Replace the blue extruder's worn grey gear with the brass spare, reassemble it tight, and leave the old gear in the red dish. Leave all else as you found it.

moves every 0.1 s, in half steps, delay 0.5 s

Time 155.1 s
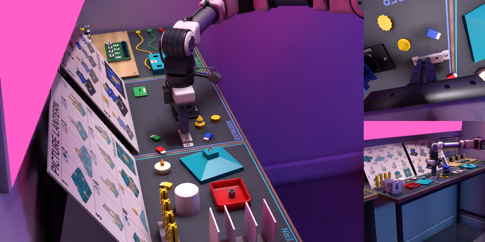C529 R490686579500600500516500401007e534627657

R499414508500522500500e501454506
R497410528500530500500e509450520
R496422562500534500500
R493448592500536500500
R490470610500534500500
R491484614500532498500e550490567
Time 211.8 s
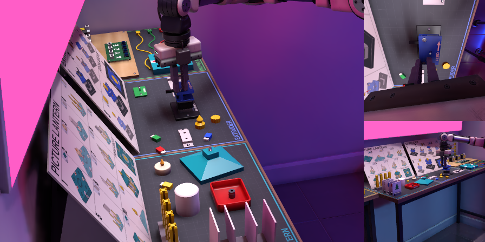C529 R490671605500600500588500548013e545626674

R500500500500374502500e502492502
R500502500500374502500
R500500500502372500500e498492500
R500500500502374500500
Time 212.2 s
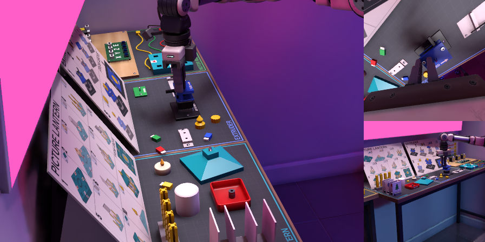C529 R490670605500600500519500598013e546625674

R500500500502374500500e498492500
R500498502500374500500
R500500502500372500500e500494500
R500498500500372500500
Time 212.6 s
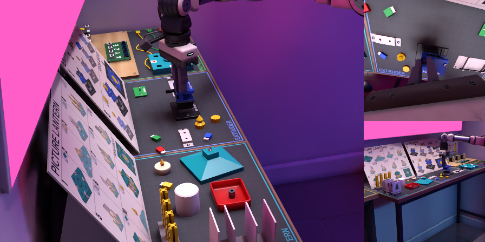C529 R490670605500600499437500578013e546624675

R500500500500374500500e500492500
R502502500500374500500
R500500500500374500500e503494505
R500500500500374500500
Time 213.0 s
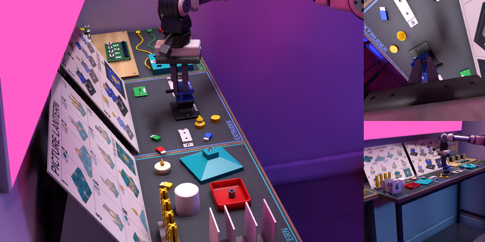C529 R490671606500600500400500502013e546623675

R500500500500374500500e500496500
R500500500500376500500
R500500500500412502500
R500500500500458502500
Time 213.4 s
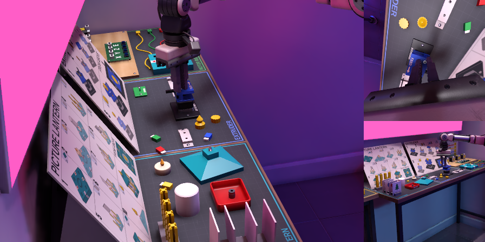C529 R490670606500600500434500425013e546622675

hold
hold
R500500500500502500487
hold
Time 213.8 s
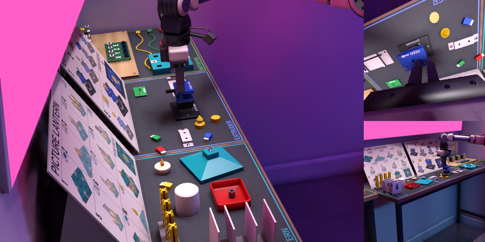C529 R490670606500600500514500401013e546622675

hold
hold
hold
hold
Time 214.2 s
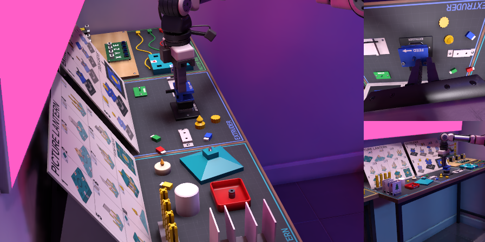C529 R490670606500600500533500405013e546622675

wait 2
R500500502500502500500
R500500502500538500500e502494502
R500500502500586498500
R500500502500618498500e500498500
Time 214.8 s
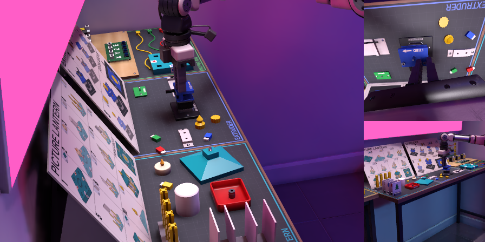C529 R490670605500600499532499405007e546622675

R500500502500626498500
R499500504502628500500e502498502
R499500504502628500500
R499500504502630500500e502500502
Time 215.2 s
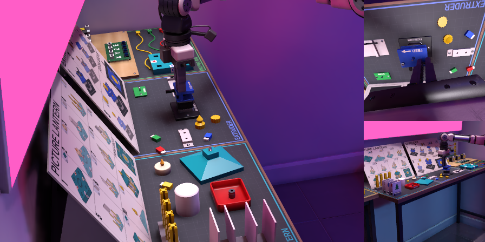C529 R490670605500600499525499403007e546622675

R499500504500630498500
R499500504500628498500e502500502
R501500504500628498500
R501500504502628498500e502498502
